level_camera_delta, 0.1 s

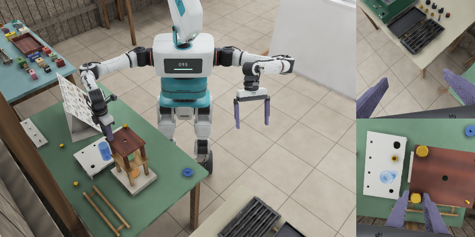R -371 1051 917, 0 100 1, 67 0 -74, 31. L 320 982 913, 7 87 -50, -99 0 -14, 128. Base. Camera 2112, -2 72 70, 100 3 0

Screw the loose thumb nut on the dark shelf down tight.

R500500500500500500469 L500500500 B500500500
